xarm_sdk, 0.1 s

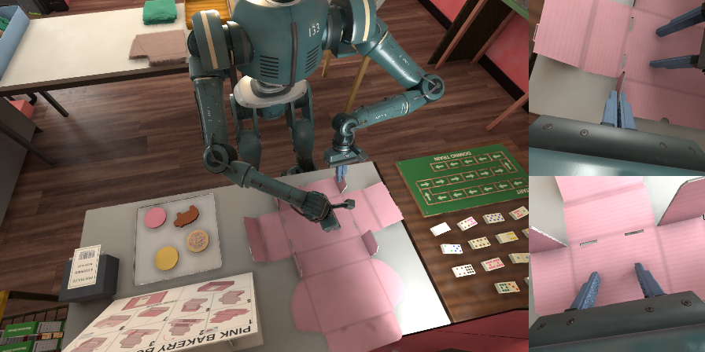R 503 61 18, 0 49 -87, 100 2 1, 60. L 382 131 60, 41 1 -91, 1 -100 0, 2. Base. Camera 729 -234 831, -48 12 -87, 26 97 -1
right.set_servo_cartesian([503.0, 61.1, 18.2, 179.4, -29.3, 91.7])
right.set_gripper_position(462)
left.set_servo_cartesian([381.7, 131.2, 59.8, -179.9, -24.3, 0.6])
left.set_gripper_position(18)
base.move(0.0, 0.0, 0.0)

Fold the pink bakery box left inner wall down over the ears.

right.set_servo_cartesian([502.1, 60.0, 9.3, 179.4, -28.7, 91.6])
right.set_gripper_position(464)
left.set_servo_cartesian([404.7, 132.7, 69.4, -180.1, -16.6, 1.1])
left.set_gripper_position(7)
